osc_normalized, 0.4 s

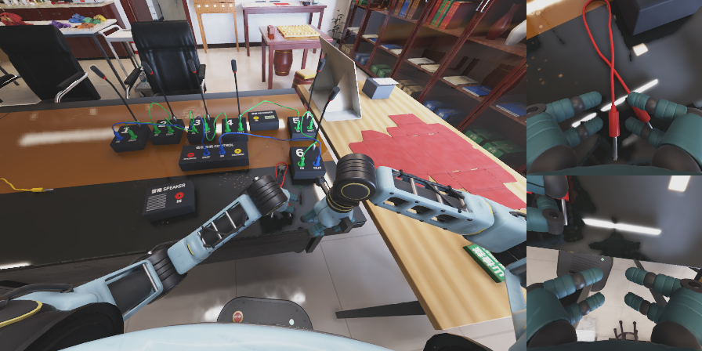R 345 -148 40, 0 0 -100, 34 -94 0, 24, tips 19 -20 109, 19 20 109, -19 20 109, -19 -20 109. L 447 -20 9, 50 -14 -85, -29 -96 -1, 27, tips 19 22 109, 19 -22 109, -19 -22 109, -19 22 109. Base. Head 4 50. Camera 130 4 510, 64 5 -77, 7 -100 0

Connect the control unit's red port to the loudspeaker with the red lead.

[0.000, 0.000, 0.000, 0.000, 0.000, 0.000, 0.56, 0.000, 0.000, 0.000, 0.000, 0.000, 0.000, 0.000, 0.000, 0.000, 0.000, 0.000, 0.000, 0.000, 0.002, -0.022, 0.002, 0.003, 0.000, 0.53, 0.000, -0.016, 0.000, 0.000, 0.016, 0.000, 0.000, 0.015, 0.003, 0.000, -0.016, 0.001, 0.000, 0.000, 0.000, 0.000, 0.000]
